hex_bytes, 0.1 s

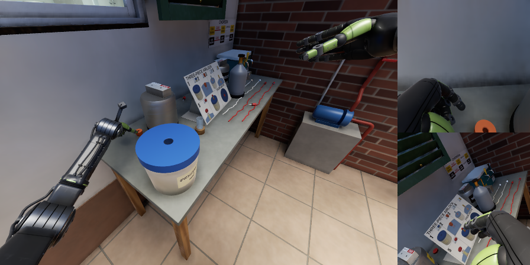R 248 58 384, -82 43 37, 39 -3 92, 96, tips 15 -12 123, 21 106 124, 4 106 125, -13 107 122, -28 104 102. L -350 448 589, 31 74 59, 89 0 -46, 35, tips 15 -12 124, 15 -81 125, 6 -43 74, -10 -40 66, -21 -39 60. Base. Head -5 38. Camera 510, 0 62 78, 100 0 0

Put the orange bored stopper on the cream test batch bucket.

800800800800800800000800800800800800800800800800800800800800800800804803828800800800A3D800800800800800800800800800800800800800800800800800800800800
